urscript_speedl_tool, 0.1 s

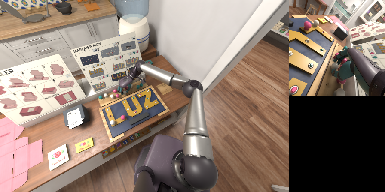R -149 680 443, -18 98 -10, -86 -20 -47, 25, tips 15 26 124, 24 66 125, 6 66 125, -9 40 66, -21 39 60. Base. Camera 718, 0 86 51, 100 0 0

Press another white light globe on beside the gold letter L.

speedl(in_tool([0.000, 0.000, 0.000, 0.00, 0.00, 0.00]), a=5)
rq_move(206)
set_thumb([0.000, 0.000, 0.000])
set_index([0.000, -0.010, 0.000])
set_middle([0.000, -0.012, 0.000])
set_ring([0.000, 0.000, 0.000])
set_little([0.000, 0.000, 0.000])
set_base([0.000, 0.000, 0.00])
